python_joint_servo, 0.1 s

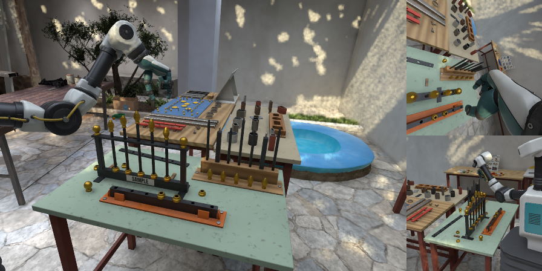R joints 69 21 73 -12 -106 2, 580 -482 399, -14 -23 -96, 86 -51 0, 28, tips 15 17 124, 15 76 126, 6 44 74, -10 40 66, -22 39 59. Torso joints 317. Base. Camera -116 -926 585, 86 34 -38, 38 -92 4
arm.servo_j([1.200, 0.372, 1.276, -0.215, -1.842, 0.035])
arm.gripper.move(0.028)
arm.move_thumb(0.015, 0.017, 0.124)
arm.move_index(0.015, 0.076, 0.126)
arm.move_middle(0.006, 0.044, 0.074)
arm.move_ring(-0.010, 0.040, 0.066)
arm.move_little(-0.022, 0.039, 0.059)
torso.move(0.317)
base.move(0.000, 0.000, 0.000)

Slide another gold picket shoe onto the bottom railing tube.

arm.servo_j([1.194, 0.396, 1.272, -0.188, -1.834, 0.037])
arm.move_index(0.014, 0.076, 0.125)
arm.move_middle(0.007, 0.044, 0.074)
arm.move_ring(-0.010, 0.040, 0.065)
base.move(0.002, 0.035, 0.034)
